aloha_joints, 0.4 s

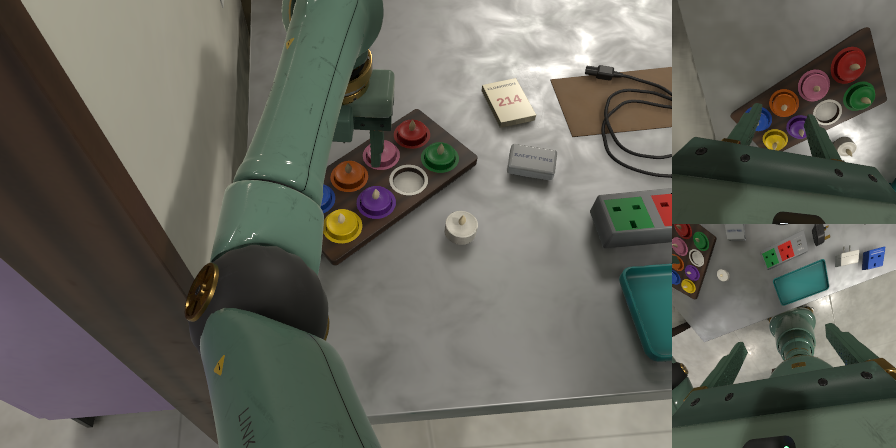R joints 129 12 -96 94 -94 108 -134, 412 3 356, 0 0 -100, 0 -100 0, 110. L joints 62 27 -34 56 82 -118 46, 611 340 62, 4 0 -100, -5 -100 0, 60. Torso joints 318. Camera 165 277 596, 54 11 -84, 8 -99 -8
[1.084, 0.468, -0.595, 0.978, 1.437, -2.067, 0.809, 0.55, 2.249, 0.204, -1.679, 1.637, -1.642, 1.881, -2.347, 1.00, 0.318]

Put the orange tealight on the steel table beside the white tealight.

[1.068, 0.442, -0.609, 0.899, 1.361, -1.949, 0.720, 0.55, 2.249, 0.205, -1.679, 1.637, -1.642, 1.881, -2.347, 1.00, 0.318]
